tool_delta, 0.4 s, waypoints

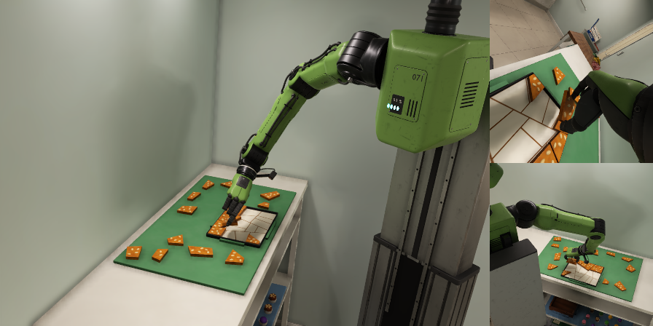R 5 693 1311, -34 94 -8, -12 -12 -98, 36, tips 14 10 125, 15 78 125, 6 44 68, -10 41 60. Base. Camera 1618, 3 36 93, 100 -7 0

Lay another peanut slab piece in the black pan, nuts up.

R510493525502486505485t500505500i500496499m500500500r500500500 B500500500
